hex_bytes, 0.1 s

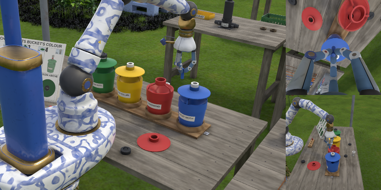R 193 589 1454, 0 100 -1, 64 0 77, 8, tips 0 -12 145, 10 6 145, -10 6 145. Base. Camera 875, 2 44 90, 100 -4 0

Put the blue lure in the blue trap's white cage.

768879809800800800F43800800800800800800800800800800800800
